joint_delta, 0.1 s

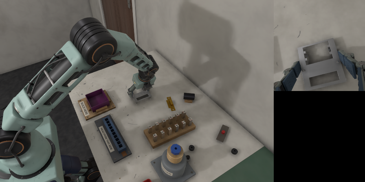R joints 1 50 24 95 10 33 -86, 534 261 33, -2 41 -91, 100 3 -1, 97. Torso joints 312. Base. Camera 275 -428 779, 23 66 -71, 92 -39 -6

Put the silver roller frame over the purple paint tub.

R490486492505503502521496 B500500500
